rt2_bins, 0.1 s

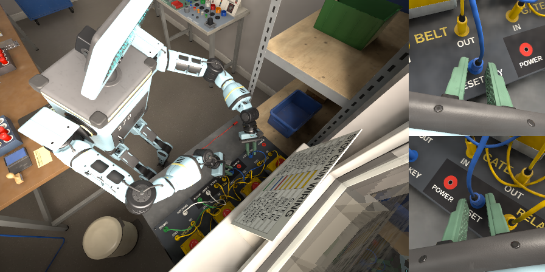R 605 34 55, 59 24 -77, 38 -93 0, 24. L 669 179 55, 38 -51 -77, -81 -59 0, 24. Base. Camera 645 -311 983, -23 44 -87, 90 44 -1

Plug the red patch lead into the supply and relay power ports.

0 122 125 139 120 136 131 199 126 131 135 138 129 123 199 128 128 128
